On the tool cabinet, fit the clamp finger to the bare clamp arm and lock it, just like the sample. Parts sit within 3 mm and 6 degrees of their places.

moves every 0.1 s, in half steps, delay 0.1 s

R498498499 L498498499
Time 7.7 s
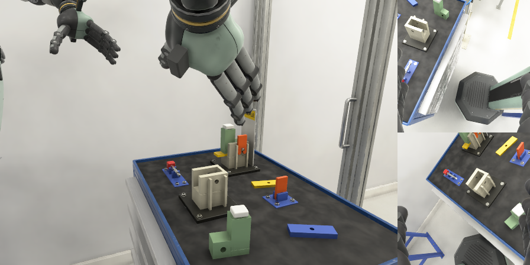C515 R501512358507558582583542464126t500425645i523574647m500574647r477574647e470512242 L427501439543565437421492439126t500576645i523426647m500426647r477426647e316441456

B503505500
B509516500
L496502505 B516528500
B520535501
B519534501
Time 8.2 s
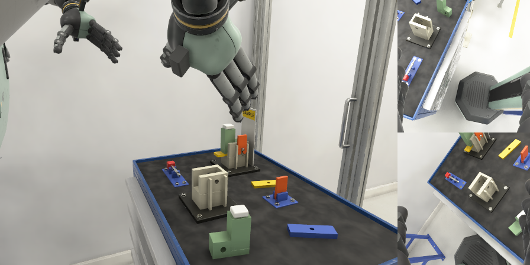C515 R501512369507557582583542464126t500425645i523574647m500574647r477574647e470511254 L427501450543565437422492438126t500576645i523426647m500426647r477426647e316441468

B513523501
hold
hold
hold
hold
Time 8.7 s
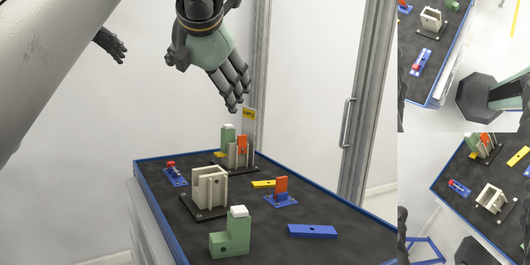C515 R501512375507557582583542464126t500425645i523574647m500574647r477574647e470513261 L427501456543565437421493439126t500576645i523426647m500426647r477426647e316441474

hold
hold
hold
hold
L497496491
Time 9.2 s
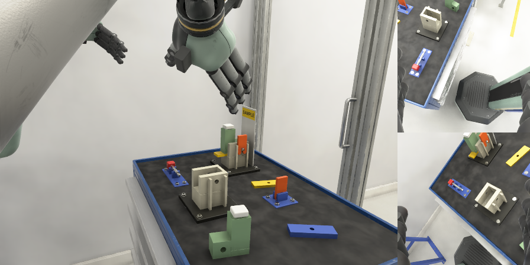C515 R501512377507558581583542464126t500425645i523574647m500574647r477574647e470512261 L427502459543565437422492438126t500576645i523426647m500426647r477426647e316441475

hold
Ri500501500r500501500
Ri500507497r500507497
Ri500516492r500516492
Ri500518490r500518490
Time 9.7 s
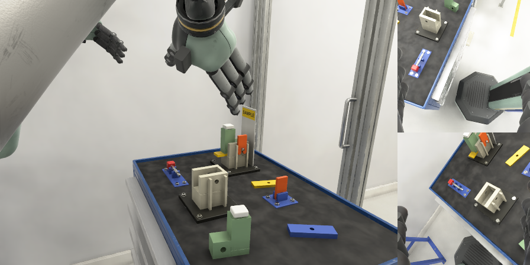C515 R501512376507558582583542464126t500425645i523581644m500574647r477581644e470512261 L427501458543565437422492438126t500576645i523426647m500426647r477426647e316441475

Ri500519487r500519487 L496500499
Ri500513491r500513491
Ri500510493r500510493
hold
hold
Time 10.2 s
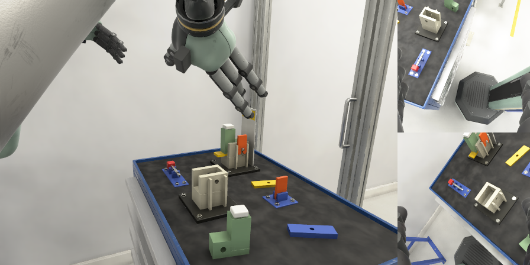C515 R501512376507557582583542464126t500424645i523602630m500574647r477602630e470512261 L427502458543565437422492438126t500576645i523426647m500426647r477426647e316441475

Li500499500r500499500
Ri500502498r500502498 Li500494497r500494497
Li500484492r500484492
Li500480488r500480488
Li500483489r500483489
Li500487491r500487491
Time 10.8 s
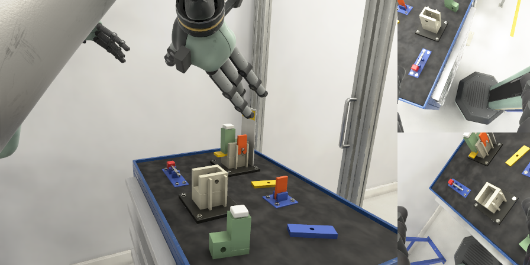C515 R501512376507558582583542464126t500424645i523601631m500574647r477601631e470512261 L427502458543565437422492438126t500576645i523409638m500426647r477409638e316441475

hold
Li500495496r500495496
hold
R498502499t500502500i500502498m500498500r500502498 L498502501498500499500t500497500m500503500
R502514501504502501500t500506500m500494500 L498512506492496500500t500494500m500506500e494524527
